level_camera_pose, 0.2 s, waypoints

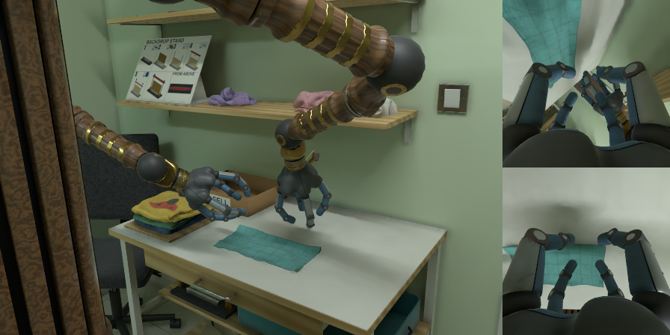R 146 508 1219, 18 95 26, 15 23 -96, 65, tips 0 -42 179, 42 0 179, 0 42 179, -42 0 179. L -57 463 1216, 83 51 25, -17 -19 97, 61, tips 0 40 179, 40 0 179, 0 -40 179, -40 0 179. Base. Camera 617, -1 28 96, 100 4 0
R537627555518595526515523404065t500500500i500500500m500500500r500500500 L486616554583551525483481597061t500500500i500500500m500500500r500500500 B500500500

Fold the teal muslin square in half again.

R536627556518595525515522404065 L487617554580555524477490597061t500499500
